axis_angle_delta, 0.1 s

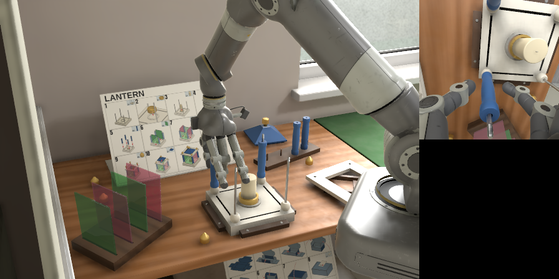R 563 -162 117, -4 4 -100, -77 64 5, 47, tips 0 -36 176, 30 123 158, 0 34 178, -30 123 159. Base. Camera 23 922 793, 41 -80 -44, -89 -45 -1

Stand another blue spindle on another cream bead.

position: 0.0 0.0 3.0; rotation: -0.47 -0.33 0.82 0.2; gripper: 4.7; thumb: 0.0 0.0 0.0; index: 0.0 0.2 -0.2; middle: 0.0 0.0 0.0; ring: 0.0 0.1 -0.1
